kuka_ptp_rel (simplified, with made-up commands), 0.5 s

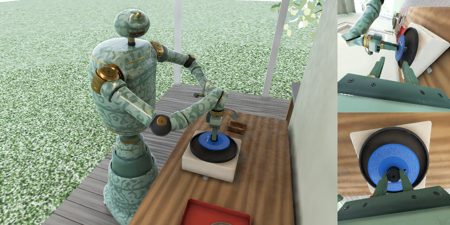R joints 68 12 -58 79 105 -133 -83, 529 -66 158, 1 1 -100, 11 -99 -1, 32. L joints 58 59 -84 103 -6 32 -43, 467 117 183, 30 -95 -12, -3 11 -99, 48. Torso joints 338. Base. Camera 682 -1038 837, -33 80 -50, 93 37 0

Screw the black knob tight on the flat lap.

R: PTP_REL {A1 3.92, A2 2.14, A3 -6.62, A4 0.51, A5 1.91, A6 6.18, A7 54.92}
R: GRIP(22.5)
L: PTP_REL {A1 0.05, A2 0.14, A3 0.02, A4 0.29, A5 0.03, A6 -0.18, A7 0.06}
